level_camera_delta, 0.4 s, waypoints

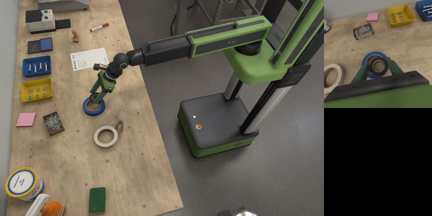R -287 989 719, -58 79 -22, -36 -1 93, 60. Camera 1058, 5 83 56, 100 -6 0

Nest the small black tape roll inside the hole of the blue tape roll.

R488498477499497500495
